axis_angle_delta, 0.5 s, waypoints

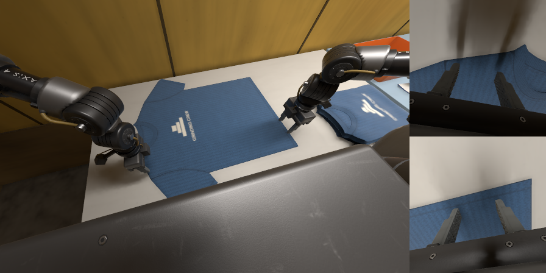R 363 -466 840, 0 0 -100, -100 1 0, 60. L 349 159 840, 0 0 -100, 100 1 0, 61. Base. Head -15 60. Camera 115 -18 1351, 48 -13 -87, -26 -97 0

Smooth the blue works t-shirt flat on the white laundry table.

right position: 0.0 0.0 -0.3; rotation: 0.19 0.14 0.97 0.3
left position: 0.0 0.0 -0.3; rotation: 0.16 -0.33 -0.93 0.1
head: -0.3 -0.1
